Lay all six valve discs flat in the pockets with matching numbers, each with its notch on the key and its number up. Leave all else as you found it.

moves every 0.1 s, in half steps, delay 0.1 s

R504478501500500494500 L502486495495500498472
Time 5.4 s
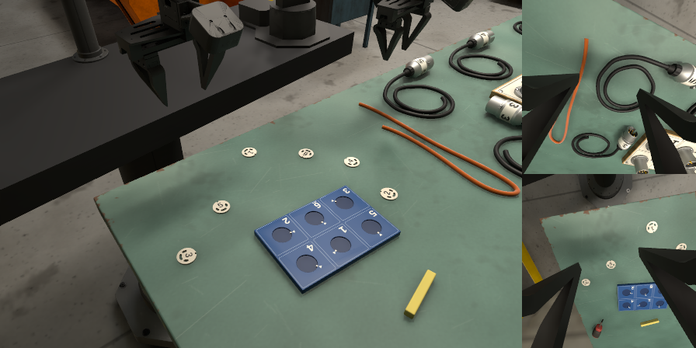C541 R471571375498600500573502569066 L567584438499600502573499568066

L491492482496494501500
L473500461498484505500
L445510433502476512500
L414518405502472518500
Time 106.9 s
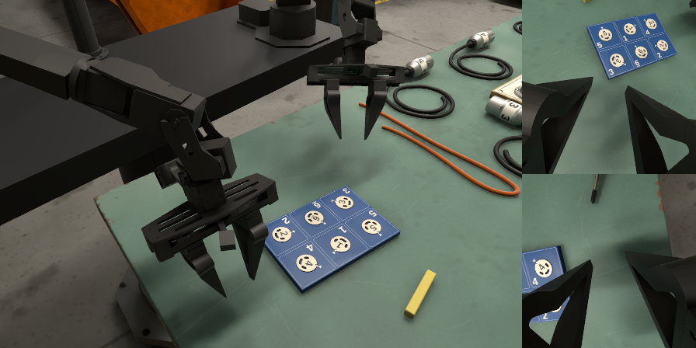C541 R491600316519593469421496439038 L536592376494578438400497506038

done
